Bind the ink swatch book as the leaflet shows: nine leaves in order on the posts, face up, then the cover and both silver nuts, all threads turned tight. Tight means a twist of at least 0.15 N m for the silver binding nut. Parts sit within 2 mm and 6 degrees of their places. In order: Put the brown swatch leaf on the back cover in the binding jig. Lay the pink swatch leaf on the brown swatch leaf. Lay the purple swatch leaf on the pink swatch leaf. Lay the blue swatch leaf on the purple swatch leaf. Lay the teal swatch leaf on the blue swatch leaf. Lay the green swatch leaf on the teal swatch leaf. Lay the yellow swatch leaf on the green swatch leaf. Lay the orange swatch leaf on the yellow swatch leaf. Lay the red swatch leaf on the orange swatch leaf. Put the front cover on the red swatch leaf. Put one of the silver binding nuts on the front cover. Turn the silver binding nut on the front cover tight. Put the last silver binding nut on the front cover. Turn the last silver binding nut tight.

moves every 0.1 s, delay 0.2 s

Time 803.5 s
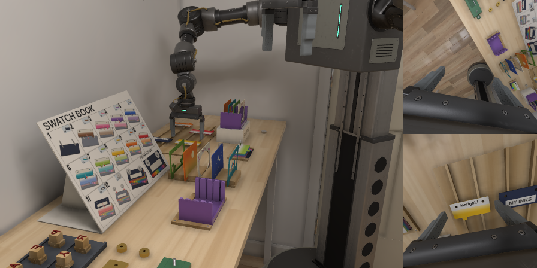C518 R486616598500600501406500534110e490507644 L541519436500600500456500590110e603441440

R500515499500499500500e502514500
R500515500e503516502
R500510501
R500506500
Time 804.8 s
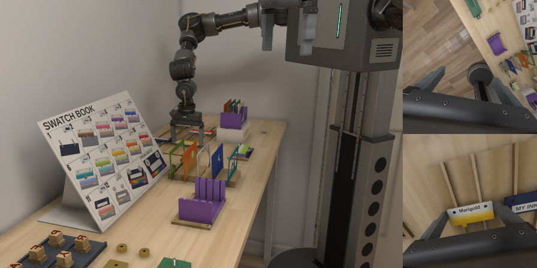C518 R486623598500600500406500533104e491513644 L541519436500600500457500590110e603441440

R500500500500500500497
hold
R500500500500500500497
hold
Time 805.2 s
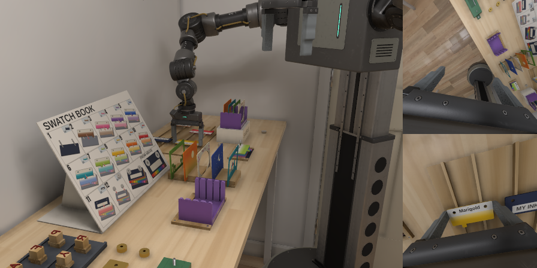C518 R486623597500600500406500533100e491513644 L541519436500600500457500590110e603441440

hold
R500500500500500500497
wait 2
R504490498500501500500
R508481496500503500500
R510479494500509501500
R512484494500516500500
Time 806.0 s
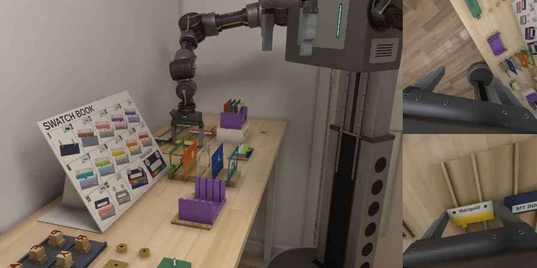C518 R487622597501600500406500533100e491512644 L541520436500600500457500590110e603441440

R512487493500519500500
R513489493500519500500
R515491492500519500500
R516491491500519500500
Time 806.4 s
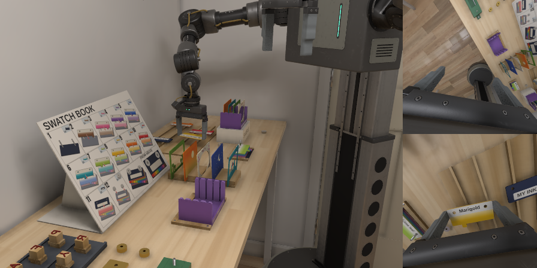C518 R491615595500600500414500550100e491510645 L541519436500600500456500590110e603441440

R517491492501519499500
R517492492500519500500
R518493492500519500500
R519493492500519500500
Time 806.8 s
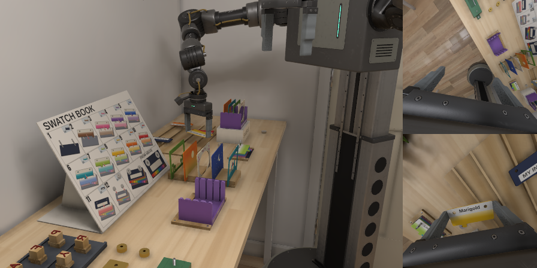C518 R497611592500600500430500571100e490509643 L541519436500600500457500590110e603441440

R519493492500519500500
R520494492500519500500
R521495491500519499500e498500486
R522495491500519499500e498499483
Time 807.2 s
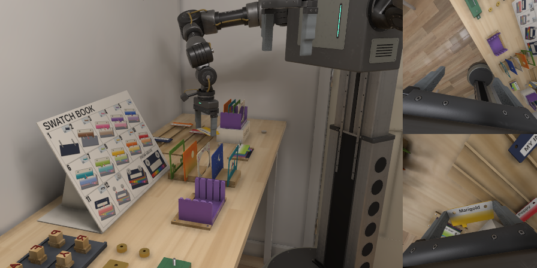C518 R505608589500600500452500588100e490510640 L541519436500600500457500590110e603441440

R522496491500519500500
R524497492500519500500
R525498492500519500500
R525499491501519500500
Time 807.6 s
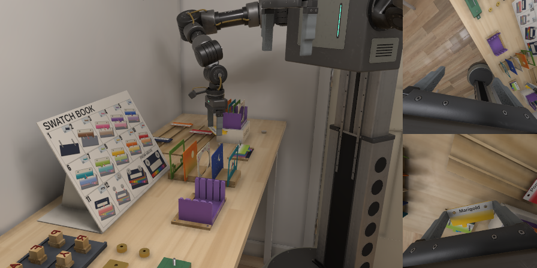C518 R514606585500600500477500597100e489510634 L541519436500600500457500590110e603441440

R526501490501519499500e499502471
R527504490500518500500e499499468
R527507490500518500500e502504467
R525511491500518500500
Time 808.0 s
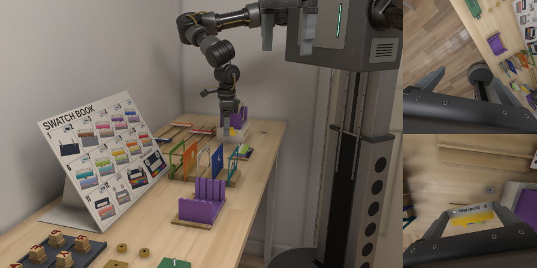C518 R524606582500600500504500600100e489512625 L541519436500600500457500590110e603441440

R519513493500514500500
R512513495500508500500
R506508498500504499500
hold
